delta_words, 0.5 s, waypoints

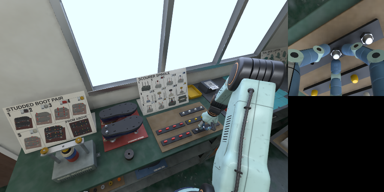R 416 731 469, 0 100 0, -76 0 65, 22, tips 0 -20 147, 17 10 146, -16 9 146. Base. Camera 767, 0 68 73, 100 0 0

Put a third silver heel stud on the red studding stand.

R down 5 tipaway 0 open 1t500500500i500501500m500500500 B500500500
